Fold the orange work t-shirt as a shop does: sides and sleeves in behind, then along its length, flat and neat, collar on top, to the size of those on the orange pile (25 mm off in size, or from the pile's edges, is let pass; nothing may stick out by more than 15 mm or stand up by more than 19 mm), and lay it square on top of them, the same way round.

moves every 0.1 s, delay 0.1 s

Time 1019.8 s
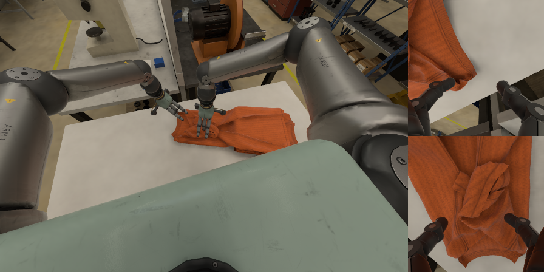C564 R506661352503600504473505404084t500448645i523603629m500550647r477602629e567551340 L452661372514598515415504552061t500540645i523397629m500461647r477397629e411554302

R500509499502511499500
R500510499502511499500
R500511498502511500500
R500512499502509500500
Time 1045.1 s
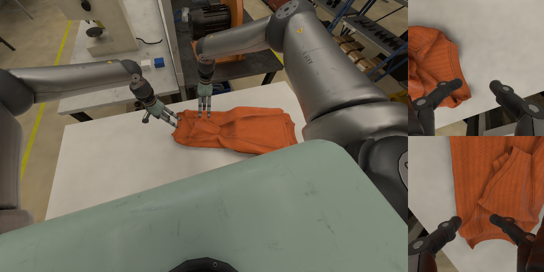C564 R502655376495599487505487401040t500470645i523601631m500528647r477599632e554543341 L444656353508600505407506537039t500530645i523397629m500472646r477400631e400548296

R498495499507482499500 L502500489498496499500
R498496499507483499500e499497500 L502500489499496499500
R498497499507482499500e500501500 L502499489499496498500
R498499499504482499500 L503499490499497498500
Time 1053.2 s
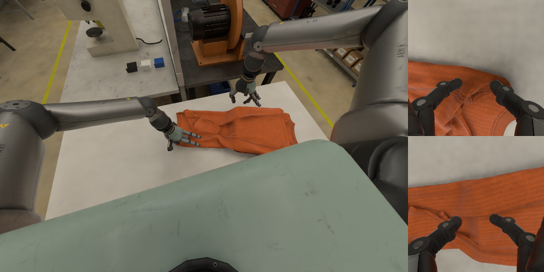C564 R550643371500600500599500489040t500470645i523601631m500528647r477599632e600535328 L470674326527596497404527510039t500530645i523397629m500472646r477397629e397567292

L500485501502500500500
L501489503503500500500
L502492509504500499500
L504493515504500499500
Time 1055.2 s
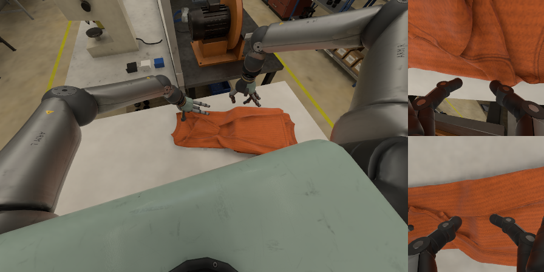C564 R550643371500600500599500489040t500470645i523601631m500528647r477599632e600535328 L484669376531591528405526519039t500530645i523397629m500472646r477397629e420568302

L500515499
L500517498
L498514500
L496507502
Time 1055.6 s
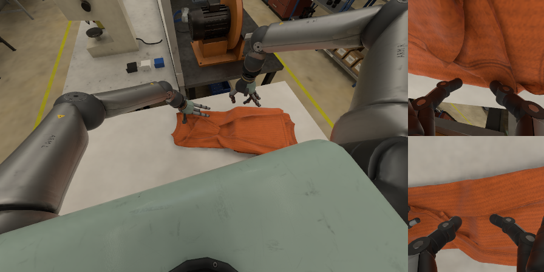C564 R550643371500600500599500489040t500470645i523601631m500528647r477599632e600535328 L484676376531591530405526520039t500530645i523397629m500472646r477397629e423572302

L494500504
L494499505
L494499505
L494499504
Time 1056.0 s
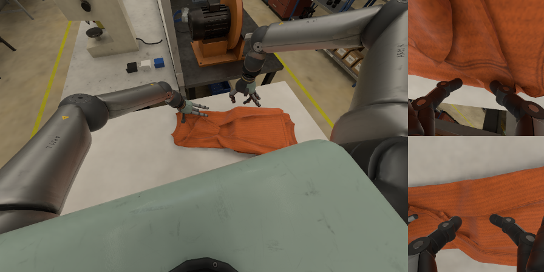C564 R550643371500600500599500489040t500470645i523601631m500528647r477599632e600535328 L482676378531590530405526520039t500530645i523397629m500472646r477397629e424573302

L494499504
L494499505
L494499504
L494499504
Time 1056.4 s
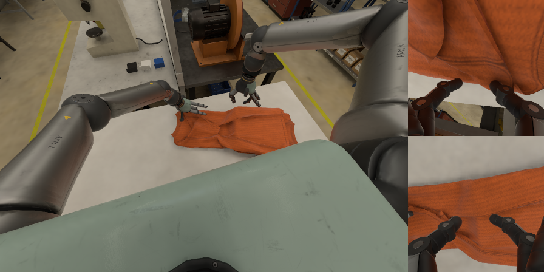C564 R550643371500600500599500489040t500470645i523601631m500528647r477599632e600535328 L479676381531590530405526520039t500529645i523397629m500472646r477397629e425573302

L494499504
L494500505
L495501503
L497502500
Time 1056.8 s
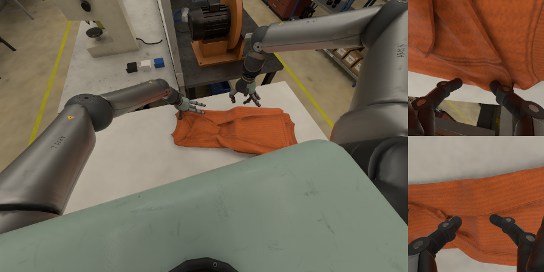C564 R550643371500600500599500489040t500470645i523601631m500528647r477599632e600535328 L477677384531590530405526520039t500529645i523397629m500472646r477397629e426573302

L499502499
L499501498
L499496498t500501500
L499490498
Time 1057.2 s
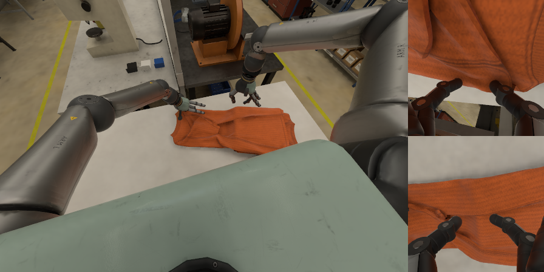C564 R550643371500600500599500489040t500470645i523601631m500528647r477599632e600535328 L477677384531590530405526520039t500529645i523397629m500472646r477397629e427574302

L499485499
L499482498
L499481498
L499481496498500500500
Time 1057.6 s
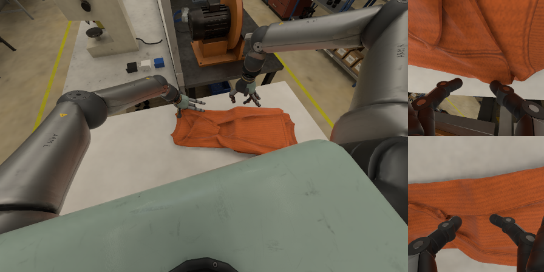C564 R550643371500600500599500489040t500470645i523601631m500528647r477599632e600535328 L477671384531590530405526520040t500530645i523397629m500472646r477397629e424570302

L499481494496500501500
L499481491496500501500
L498483487496500501500e497485504
L496484483496499502500
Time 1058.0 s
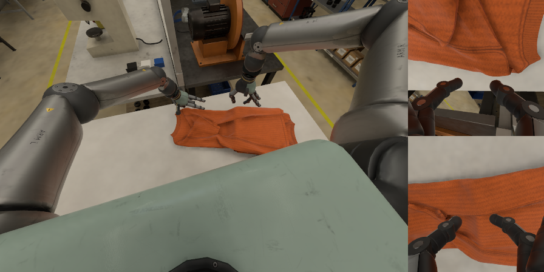C564 R550643371499600500599500489040t500470645i523601631m500528647r477599632e600535328 L476664381530592526405525518040t500530645i523397629m500472646r477397629e421565303

L496485481496499502500
L497486481496500501500
L497489481496500501500
L496491481496500501500
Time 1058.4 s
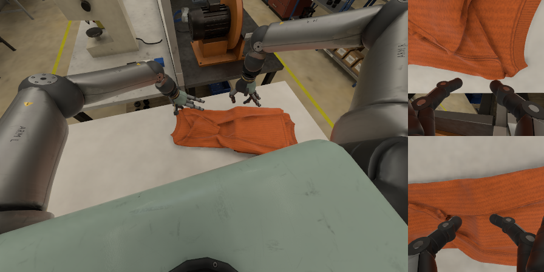C564 R550643371500600500599500489040t500470645i523601631m500528647r477599632e600535328 L475658374527594520404524516040t500530645i523397629m500472646r477397629e416559303

L497493486
L499496493
hold
hold
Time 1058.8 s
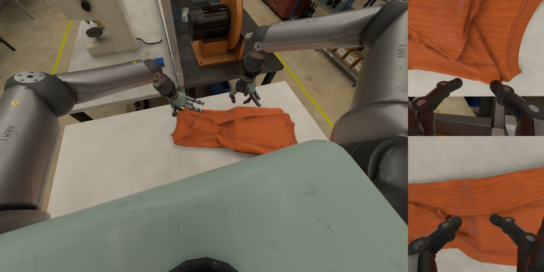C564 R550643371500600500599500489040t500470645i523601631m500528647r477599632e600535328 L474656369526595518404524515040t500530645i523397629m500472646r477397629e413557302

R492500498501499500500t500497500m500503500 L501497492498500501500t500503500m500496500
R483500498501498500500t500494500m500507500 L502494485497500502500t500507500m500493500
R477500497502497500500t500490500m500510500 L503491482497500503500t500510500m500490500
R476500497502497500500t500489500m500512500 L503491481496500504500t500512500m500489500
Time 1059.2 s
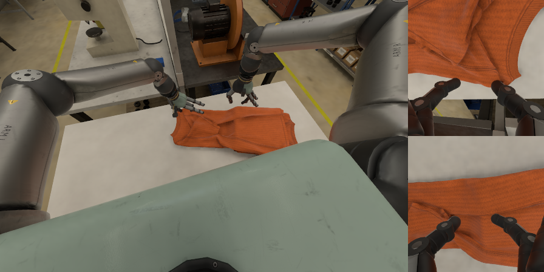C564 R546643371499600501600501491047t500467645i523601631m500532647r477599632e598535329 L475654365524596515404522514048t500533645i523397629m500468646r477397629e413556302

R474500497502497500500t500490500m500510500 L505490479496500504500t500510500m500491500
R473500498502497500500 L506491477495500504500m500494500
R472501498502496500500 L505491477495499504500
R470501497502496500500 L505491476495499504500
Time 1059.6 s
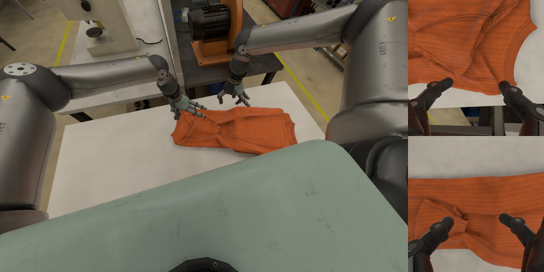C564 R533644371500600504600501497068t500456645i523601631m500543647r477599632e589536334 L478650355518598508402516512068t500544645i523397629m500458646r477397629e414552303

R468501497502496500500e473499509 L505493474495500504500e508492502
R467500497502496500500 L506495473494500504500
R467500497502496500500 L506496473495498504500
R467501497502496501500 L506497473496496503500
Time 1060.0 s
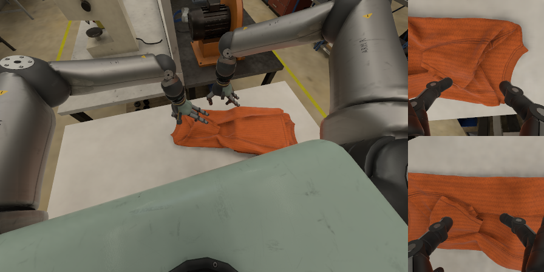C564 R521645370499600506600501503069t500456645i523601631m500543647r477599632e581536336 L480648346512599502401512511069t500544645i523397629m500457646r477397629e416549304

R467501497502496501500 L506499472498495503500
R466501496503495500500 L506500471499494503500
R466501496503495500500 L506499471500493502500
R466501497502496500500 L506499471500493502500
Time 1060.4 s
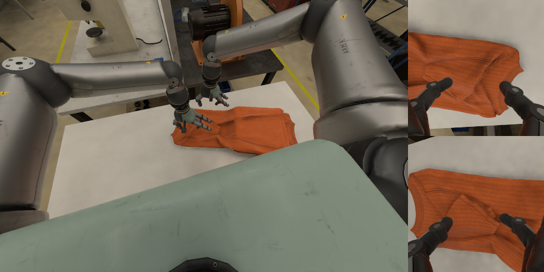C564 R505646370498599510599501510069t500456645i523601631m500543647r477599632e567537340 L483648332507600500400507501069t500544645i523397629m500457646r477397629e416551303

R467501497502496500500 L506499471499493502500e501501500
R468501497502496501500 L506500472499493502500e505494502
R469501498502496501500e472502500 L506500472500493502500e506491501
R470500497503496500500 L506499473500493502500e506495502
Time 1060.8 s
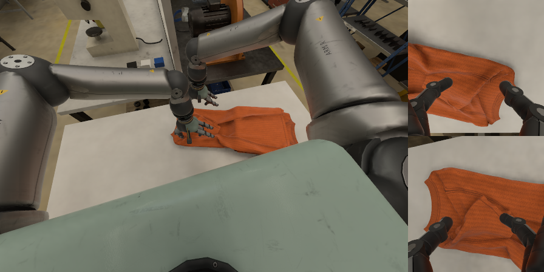C564 R493646369497599512599501515069t500456645i523601631m500543647r477599632e558538340 L485647322504600500400504491069t500544645i523397629m500457646r477397629e417549304

R471500497503496500500 L505500475499494501500e506498503
R472502497502497500500 L505501475499494501500e507496503
R475501498502497500500e485504498 L505500477500495501500e510491503
R476500498502497501500e478504497 L505499479500495502500e510493503
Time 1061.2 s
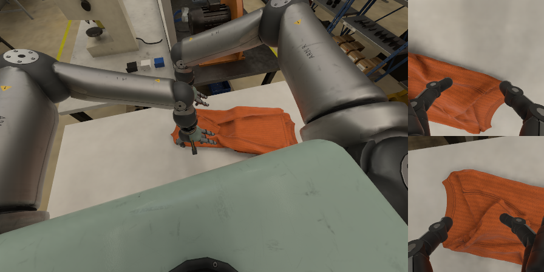C564 R480647369497599515598500521069t500456645i523601631m500543647r477599632e546539340 L488648312502600500402502482069t500544645i523397629m500457646r477397629e420547305

R480501498501497500500 L505500480499495502500e507500503
R482500498501498500500 L504500483500496501500
R489500498501499500500 L502500490
hold
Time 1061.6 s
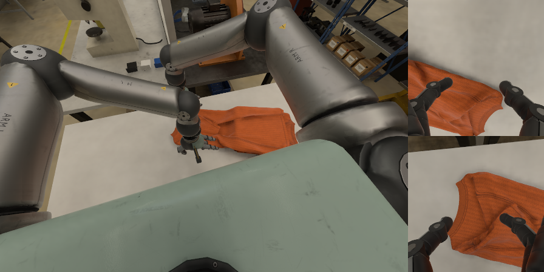C564 R472648369496599516597500524069t500456645i523601631m500543647r477599632e538540339 L489648304500600501403500475069t500544645i523397629m500457646r477397629e423546306

hold
hold
hold
L500499498
